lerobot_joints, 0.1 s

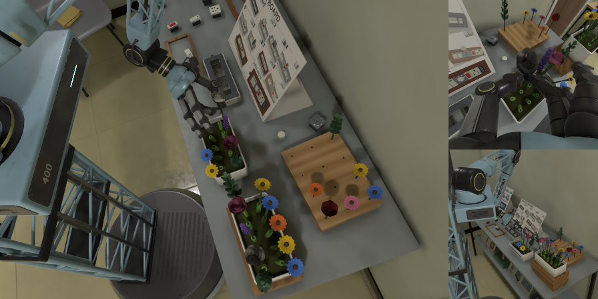R joints -51 79 20 117 80 -76 91, 386 310 209, 72 -39 -58, -35 -92 18, 0, tips 0 -12 176, 30 100 173, 0 11 178, -30 100 174. Torso joints 885. Camera 568 -251 1094, -16 42 -90, 99 4 -16
{"j1.pos": -51.2, "j2.pos": 79.3, "j3.pos": 20.1, "j4.pos": 117.1, "j5.pos": 80.3, "j6.pos": -76.4, "j7.pos": 91.1, "grip.pos": 0, "thumb_x.pos": 0.0, "thumb_y.pos": -11.8, "thumb_z.pos": 175.9, "index_x.pos": 30.3, "index_y.pos": 100.5, "index_z.pos": 173.4, "middle_x.pos": 0.0, "middle_y.pos": 10.6, "middle_z.pos": 178.1, "ring_x.pos": -30.3, "ring_y.pos": 100.4, "ring_z.pos": 173.7, "t1.pos": 885.4}

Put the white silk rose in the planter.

{"j1.pos": -51.3, "j2.pos": 79.9, "j3.pos": 20.1, "j4.pos": 116.7, "j5.pos": 80.3, "j6.pos": -76.3, "j7.pos": 91.2, "grip.pos": 0, "thumb_x.pos": 0.0, "thumb_y.pos": -7.9, "thumb_z.pos": 173.7, "index_x.pos": 30.3, "index_y.pos": 100.5, "index_z.pos": 173.4, "middle_x.pos": 0.0, "middle_y.pos": 3.5, "middle_z.pos": 175.4, "ring_x.pos": -30.3, "ring_y.pos": 100.2, "ring_z.pos": 173.8, "t1.pos": 885.5}
